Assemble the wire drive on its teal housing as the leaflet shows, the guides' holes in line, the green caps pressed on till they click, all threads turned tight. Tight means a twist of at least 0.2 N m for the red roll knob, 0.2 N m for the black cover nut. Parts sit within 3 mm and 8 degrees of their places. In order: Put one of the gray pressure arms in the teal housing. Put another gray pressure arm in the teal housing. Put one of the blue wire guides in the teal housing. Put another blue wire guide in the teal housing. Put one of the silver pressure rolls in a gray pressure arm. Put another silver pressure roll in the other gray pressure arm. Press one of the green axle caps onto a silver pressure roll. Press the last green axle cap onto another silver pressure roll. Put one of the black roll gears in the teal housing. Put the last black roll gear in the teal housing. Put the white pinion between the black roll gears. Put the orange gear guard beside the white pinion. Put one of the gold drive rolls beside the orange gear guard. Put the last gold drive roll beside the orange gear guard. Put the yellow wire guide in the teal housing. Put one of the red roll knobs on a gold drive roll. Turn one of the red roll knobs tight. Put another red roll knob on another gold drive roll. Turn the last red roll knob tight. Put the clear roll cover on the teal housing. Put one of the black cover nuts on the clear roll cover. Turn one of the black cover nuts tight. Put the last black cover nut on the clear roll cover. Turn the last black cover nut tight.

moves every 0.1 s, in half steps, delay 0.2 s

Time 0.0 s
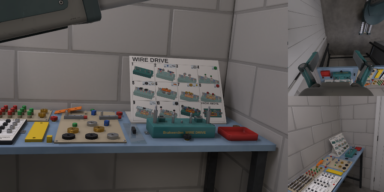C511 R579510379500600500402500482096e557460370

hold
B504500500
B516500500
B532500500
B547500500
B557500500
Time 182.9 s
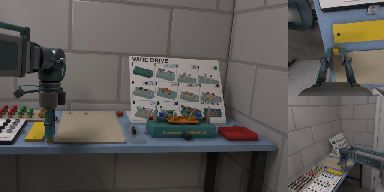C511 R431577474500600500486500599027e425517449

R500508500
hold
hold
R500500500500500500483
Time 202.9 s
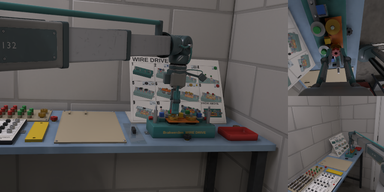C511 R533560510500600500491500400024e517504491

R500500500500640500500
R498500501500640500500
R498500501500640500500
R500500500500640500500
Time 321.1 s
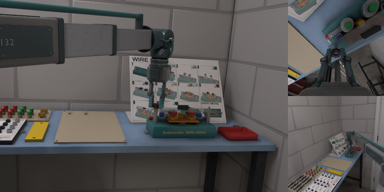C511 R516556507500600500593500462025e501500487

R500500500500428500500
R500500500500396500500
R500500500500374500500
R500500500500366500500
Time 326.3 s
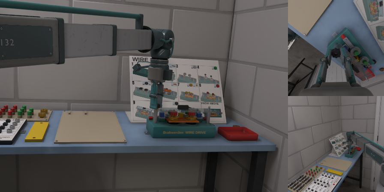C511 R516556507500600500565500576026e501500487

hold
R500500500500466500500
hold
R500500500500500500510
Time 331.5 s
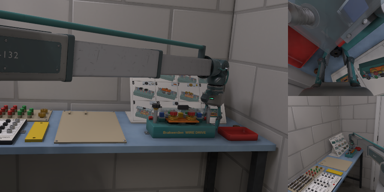C511 R575580536500600500416500555037e558521518

hold
hold
hold
R500498500500500500493
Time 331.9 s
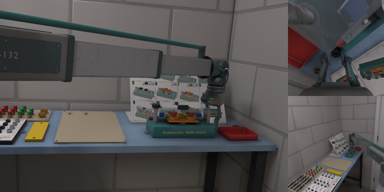C511 R575580536500600500416500555026e558522518

hold
hold
R500500500
R500498500
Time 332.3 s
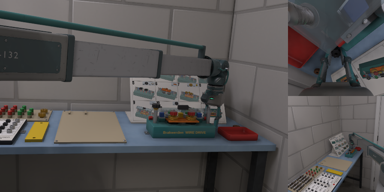C511 R575580536500600500416500555026e558521518

R500482500
R500460500
R498428497500496500500
R499408494500488500500
R498412492498462501500
R498432492498434501500
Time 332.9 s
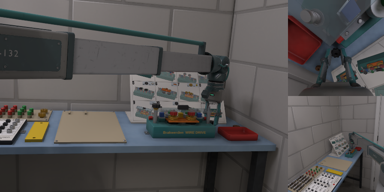C511 R575574536500600500416500555026e558517518

R495450491498412501500
R496458489500404500500
R494458485500402500500
R493458483500400500500
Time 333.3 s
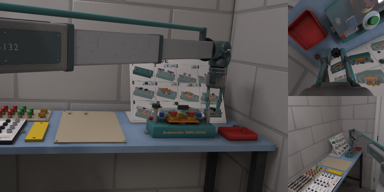C511 R574561535500600500402500519026e557503516

R492462482500400500500
R490464478500400500500
R489466474500402500500
R486470469500402500500
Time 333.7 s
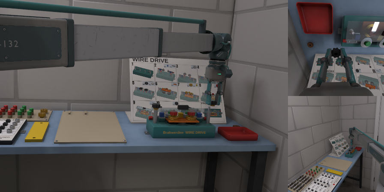C511 R573554532500600500408500461026e555497513

R484476465500402500500
R483484463500400500500
R482488462500400500500
R482490462500402500500
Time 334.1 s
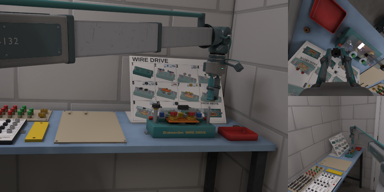C511 R570549526500600500444500417026e553493508

R483494463500408500500
R485500467500418500500
R488512472500442500500
R492520479500466500500
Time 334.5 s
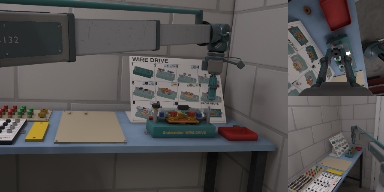C511 R567547520500600500497500400026e550492501

R496520489
R500514496
hold
hold
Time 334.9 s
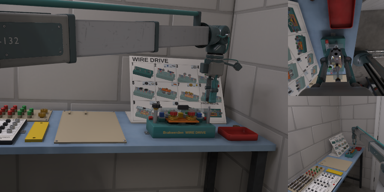C511 R566550517500600500518500402026e548494499

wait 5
R499502498
R499506498
R499510498
R500512500
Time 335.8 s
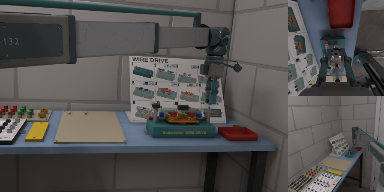C511 R566550517500600500518500402026e549495499

R500512500
R500512500
R500512500
R500512500
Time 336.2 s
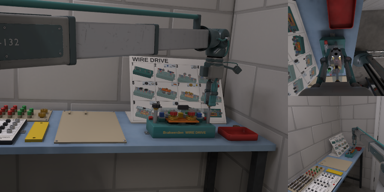C511 R566552516500600500518500402026e548497499

R500510500
hold
hold
hold
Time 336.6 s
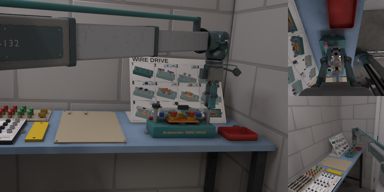C511 R566554516500600500518500402026e548498498

R500500500500514500490
R500502500500534500500
R500502500500572500500
R500502500500606500500
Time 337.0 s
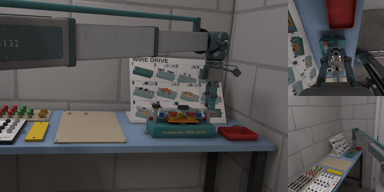C511 R566555516500600500511500401026e548499499

R500502500500628500500
R500502500500636500500
R500502500500638500500
R500502500500638500500
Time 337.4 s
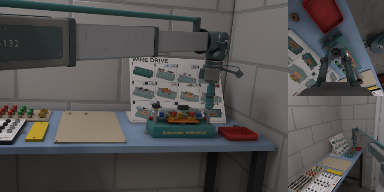C511 R566555516500600500447500415026e548499499

R500502500500638500500
R500502500500638500500
R500502500500638500500
R500502500500638500500
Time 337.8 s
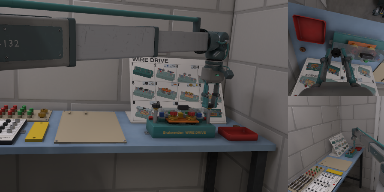C511 R566555516500600500402500480026e548499499

R500502500500638500500
R500502500500638500500
R500502500500638500500
R500502500500638500500
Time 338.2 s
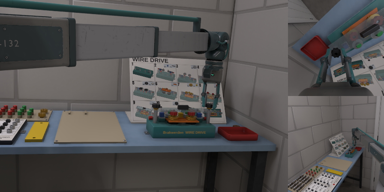C511 R566555516500600500413500549026e548499499

R500502500500638500500
R500502500500638500500
R500502500500638500500
R500502500499640498500
